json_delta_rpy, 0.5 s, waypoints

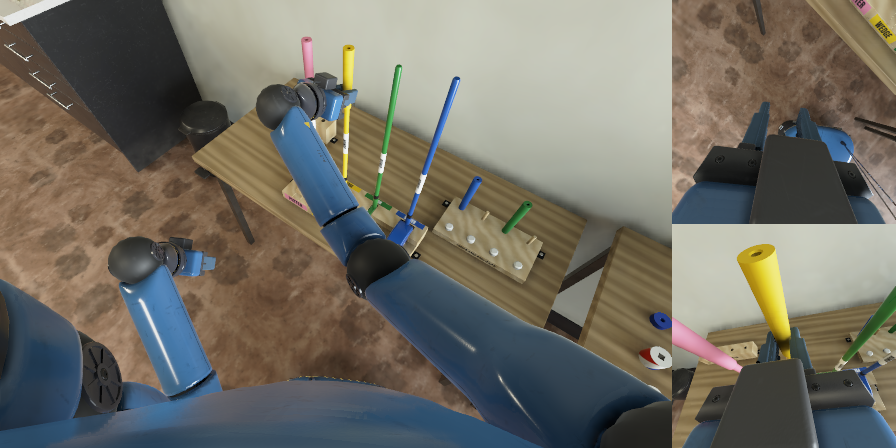R 721 56 400, 78 -46 -42, -50 -86 0, 19. L 378 350 188, 41 0 -91, 0 -100 0, 40. Base. Camera 98 8 872, 52 6 -85, 11 -99 0

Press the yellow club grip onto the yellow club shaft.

{"right": {"position": {"x": -0.1, "y": 0.0, "z": -2.3}, "rotation": {"roll": 0.0, "pitch": 0.4, "yaw": 0.0}, "grip": 0.48}, "left": {"position": {"x": 0.1, "y": -0.1, "z": 0.1}}, "base": {"forward": -0.1, "left": -0.1, "turn_left": 0.0}}
